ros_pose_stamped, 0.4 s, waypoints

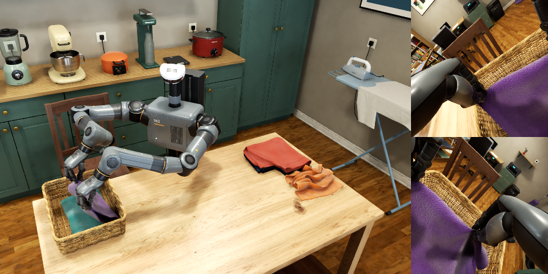R 614 -217 934, 8 -4 -100, 87 -48 9, 0, tips 15 37 124, 24 51 125, 6 51 125, -13 48 121. L 720 -77 931, 7 -4 -100, -82 57 -8, 0, tips 15 -39 124, 23 -46 123, 6 -54 127, -13 -48 121. Base. Camera 1532 722 1915, -80 -29 -53, -36 93 3
right_pose: {position: {x: 0.6144, y: -0.2167, z: 0.9341}, orientation: {x: 0.861, y: 0.507, z: 0.024, w: 0.036}}
right_gripper: {position: 0.0000}
right_thumb: {thumb_x: 0.0154, thumb_y: 0.0371, thumb_z: 0.1241}
right_index: {index_x: 0.0238, index_y: 0.0514, index_z: 0.1252}
right_middle: {middle_x: 0.0056, middle_y: 0.0512, middle_z: 0.1253}
right_ring: {ring_x: -0.0126, ring_y: 0.0476, ring_z: 0.1206}
left_pose: {position: {x: 0.7199, y: -0.0775, z: 0.9315}, orientation: {x: -0.463, y: 0.886, z: -0.033, w: 0.024}}
left_gripper: {position: 0.0000}
left_thumb: {thumb_x: 0.0152, thumb_y: -0.0391, thumb_z: 0.1241}
left_index: {index_x: 0.0233, index_y: -0.0455, index_z: 0.1232}
left_middle: {middle_x: 0.0056, middle_y: -0.0541, middle_z: 0.1270}
left_ring: {ring_x: -0.0126, ring_y: -0.0479, ring_z: 0.1210}
base: {forward: 0.0000, left: 0.0000, turn_left: 0.000}

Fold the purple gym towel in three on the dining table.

right_pose: {position: {x: 0.6049, y: -0.2015, z: 0.9642}, orientation: {x: 0.861, y: 0.507, z: 0.016, w: 0.025}}
right_thumb: {thumb_x: 0.0215, thumb_y: 0.0730, thumb_z: 0.1061}
right_index: {index_x: 0.0219, index_y: 0.0289, index_z: 0.1143}
right_middle: {middle_x: 0.0056, middle_y: 0.0399, middle_z: 0.1194}
right_ring: {ring_x: -0.0131, ring_y: 0.0480, ring_z: 0.1208}
left_pose: {position: {x: 0.7092, y: -0.0631, z: 0.9610}, orientation: {x: -0.463, y: 0.886, z: -0.026, w: 0.017}}
left_gripper: {position: 0.0003}
left_thumb: {thumb_x: 0.0214, thumb_y: -0.0747, thumb_z: 0.1064}
left_index: {index_x: 0.0224, index_y: -0.0286, index_z: 0.1142}
left_middle: {middle_x: 0.0056, middle_y: -0.0380, middle_z: 0.1188}
left_ring: {ring_x: -0.0132, ring_y: -0.0485, ring_z: 0.1210}
